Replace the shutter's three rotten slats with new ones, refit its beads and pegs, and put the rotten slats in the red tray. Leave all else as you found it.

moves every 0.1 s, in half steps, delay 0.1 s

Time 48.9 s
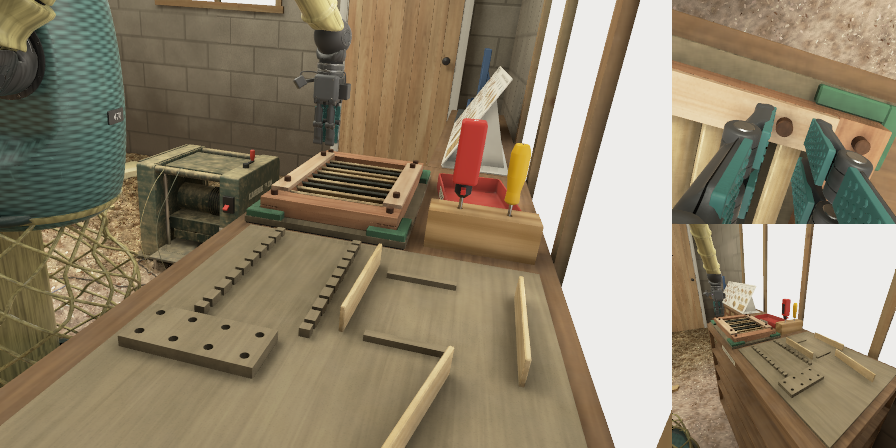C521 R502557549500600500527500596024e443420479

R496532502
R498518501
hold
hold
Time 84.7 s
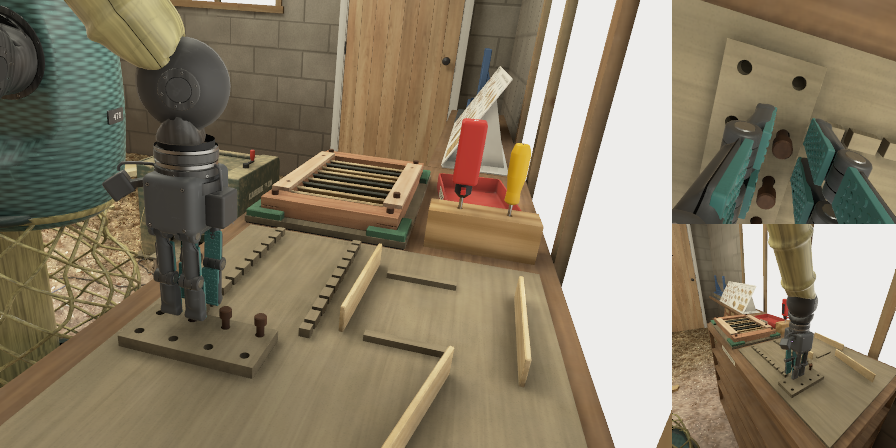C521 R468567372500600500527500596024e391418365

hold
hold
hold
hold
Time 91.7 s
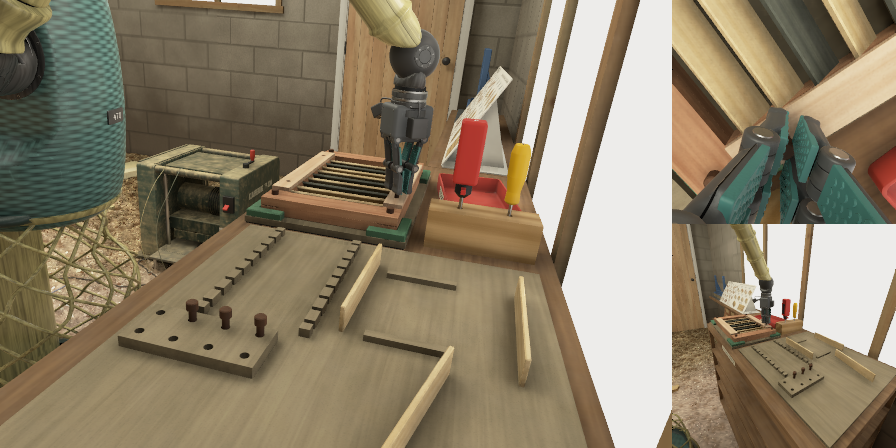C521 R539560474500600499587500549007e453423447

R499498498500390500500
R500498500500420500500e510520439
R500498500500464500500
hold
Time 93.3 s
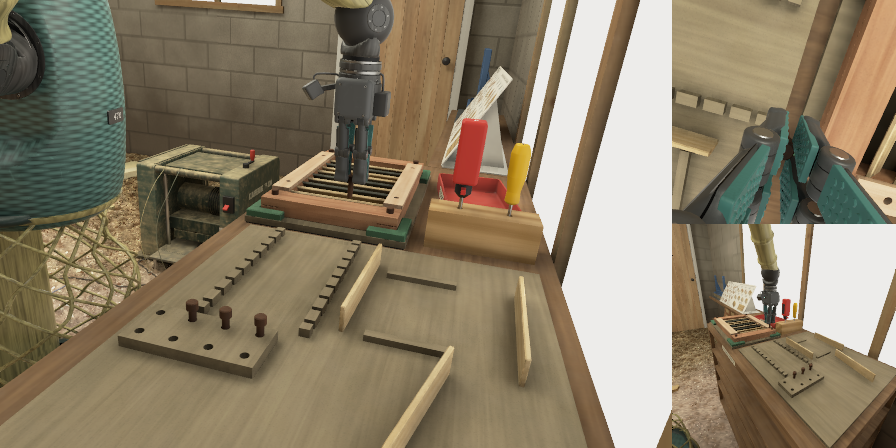C521 R510548438501600500527500596007e424412400

R418506401e426488436
R417506399e423492438
R419506400e420496441
R419506400e418500442
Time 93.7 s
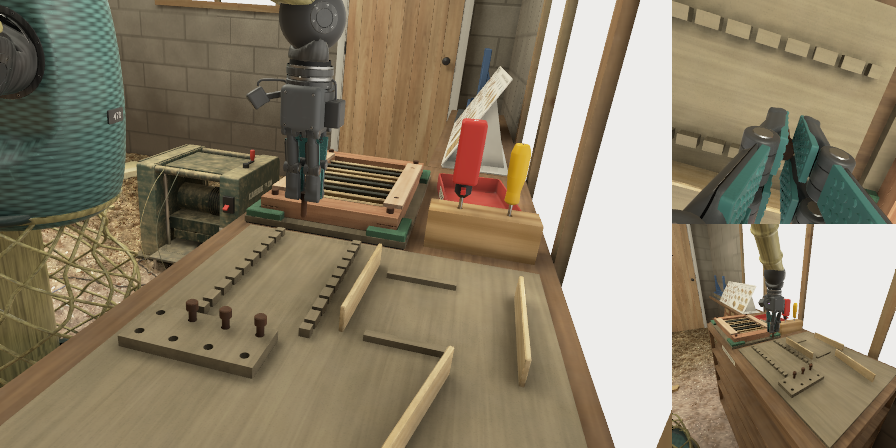C521 R494550419501600500527499596007e411410388

R419506398e415502445
R419508398e415504450
R419510400e415508454
R425514408e440486498
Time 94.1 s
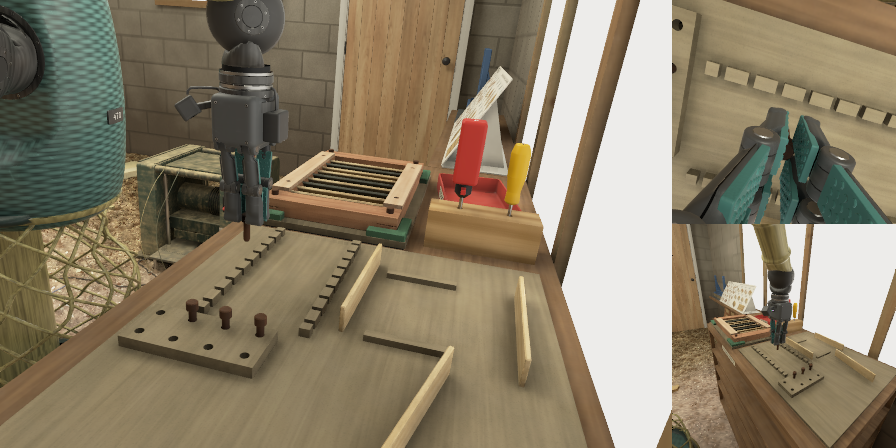C521 R477551397501600501527499596007e392411375

R431516417e484456559
R444522431e507460560
R455532446e508490518
R470528461
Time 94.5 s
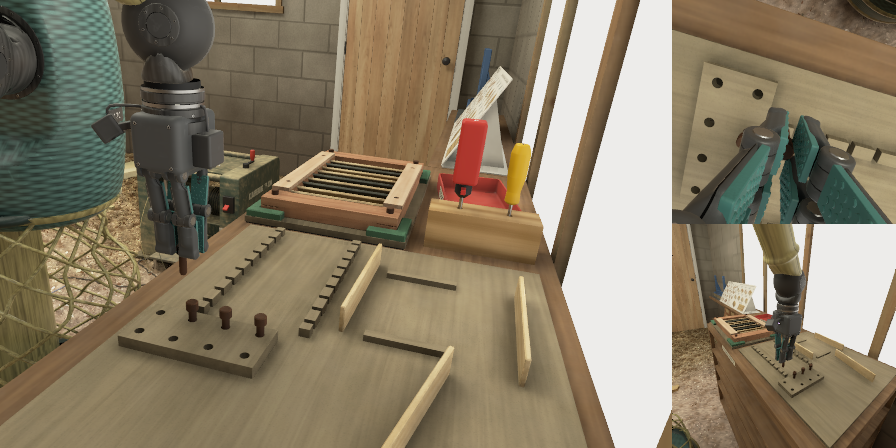C521 R462555379501600501527499596007e384406379

hold
R499500498
hold
R500498504
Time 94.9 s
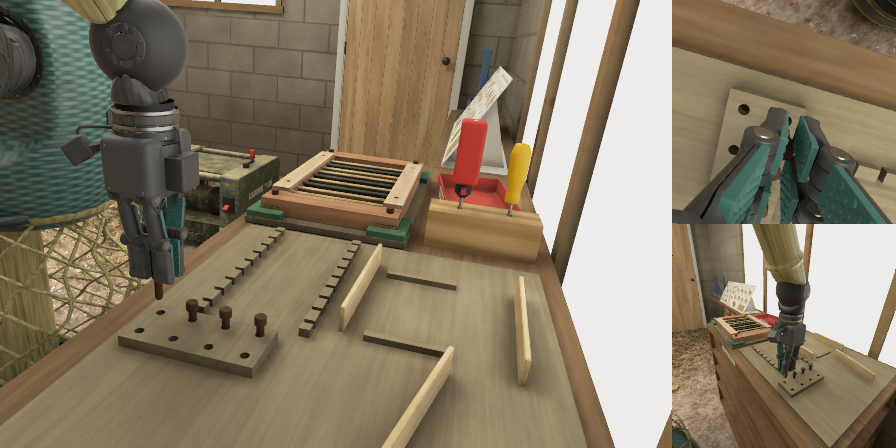C521 R458559374500600500527500596007e384406378

hold
hold
R500502500
hold
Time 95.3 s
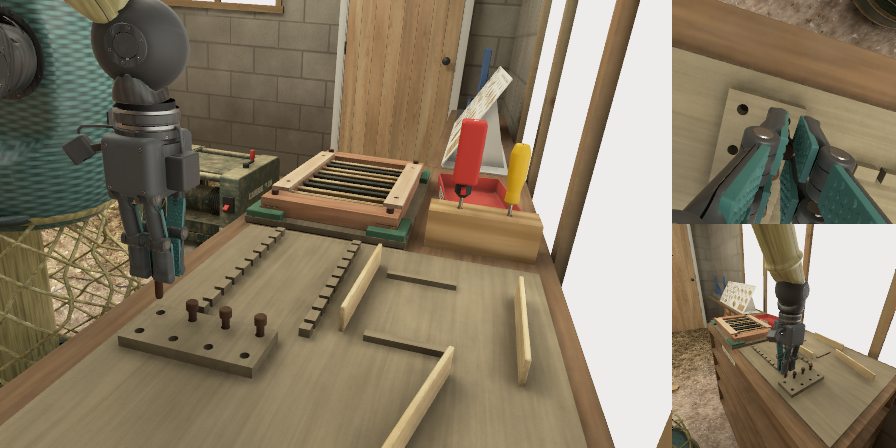C521 R458559374500600500527500596007e384406378

R500500500
hold
hold
R500514500
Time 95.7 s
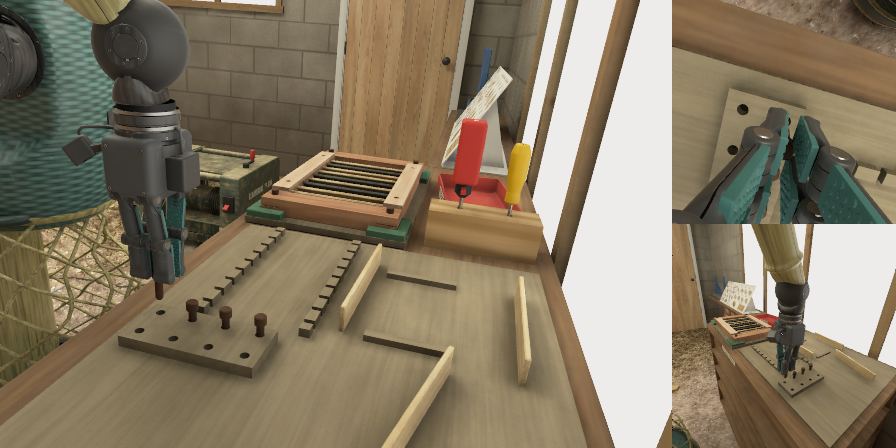C521 R458559374500600500527500596007e385407378

R498530501
R500532500
R500524500
R499518503
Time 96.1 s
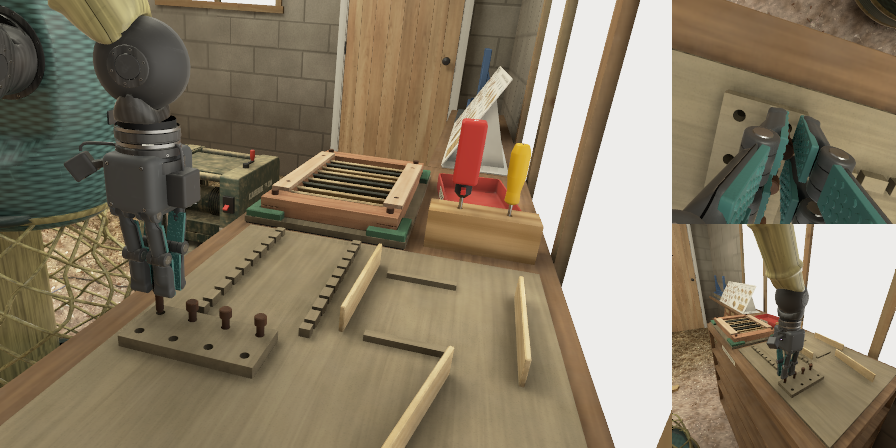C521 R458564374500600500527500596007e389408377

R498518501
R500512500
hold
hold
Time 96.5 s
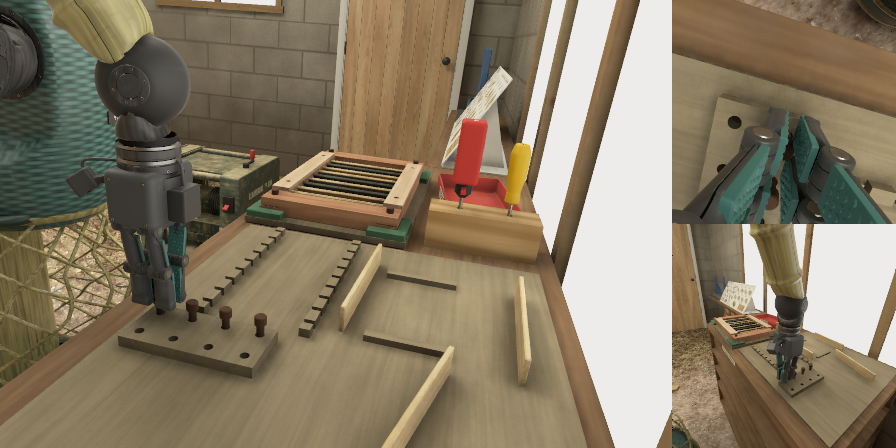C521 R458568374500600500527500596008e392409377

R500500500500500500516
hold
hold
hold
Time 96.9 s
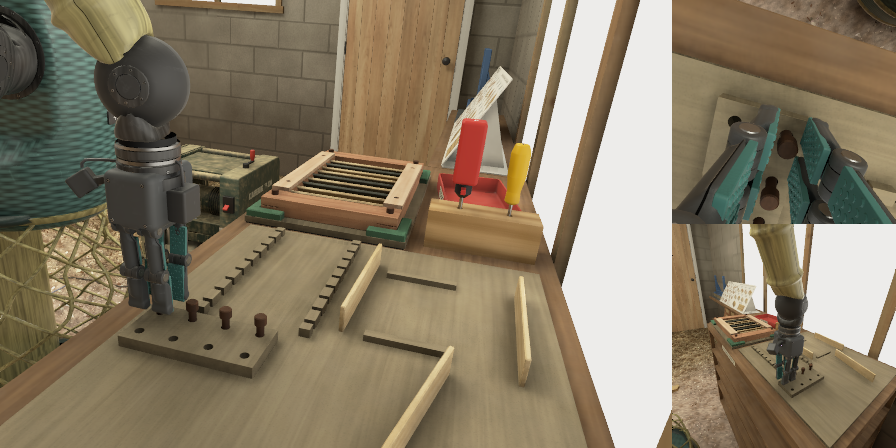C521 R458568374500600500527500596024e392409377

hold
hold
hold
hold
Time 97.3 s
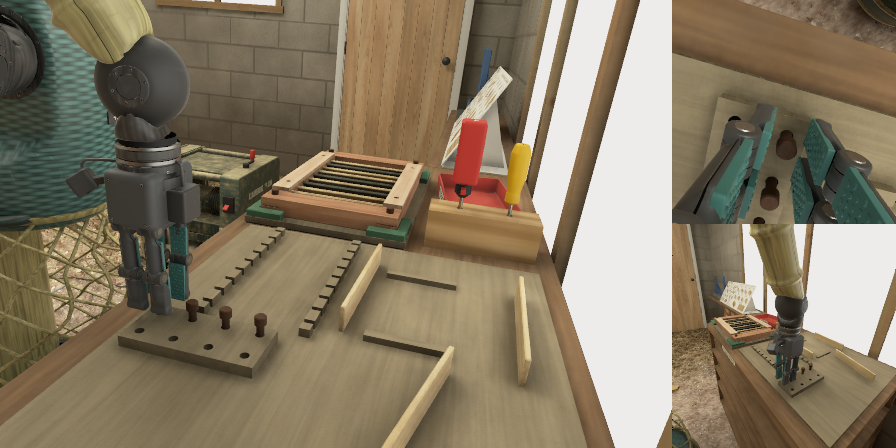C521 R458568374500600500527500596024e393409377

R500496504
hold
hold
hold
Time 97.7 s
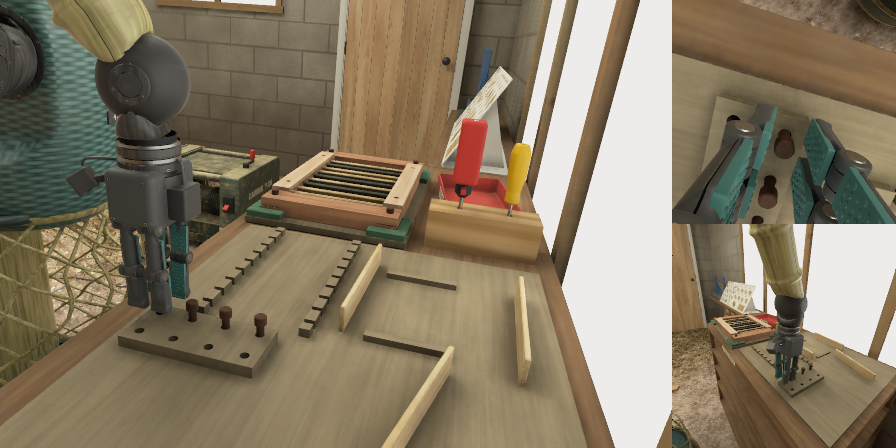C521 R458567374500600500527500596024e392409377

hold
hold
hold
hold
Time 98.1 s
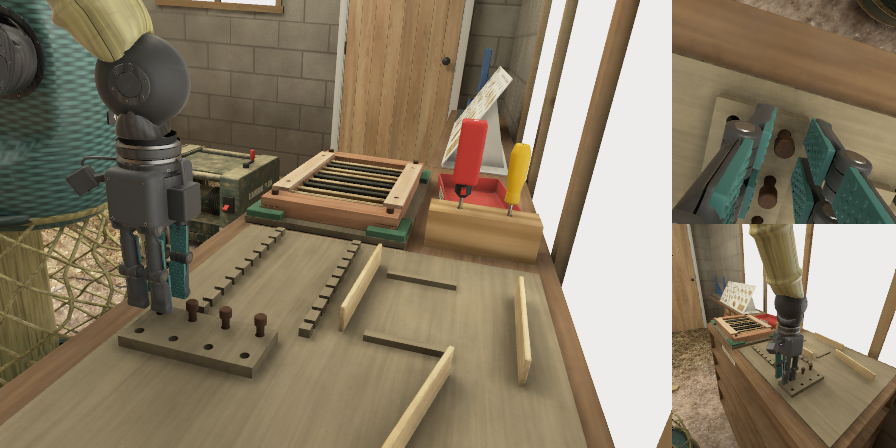C521 R458567374500600500527500596024e392409377

hold
hold
hold
hold
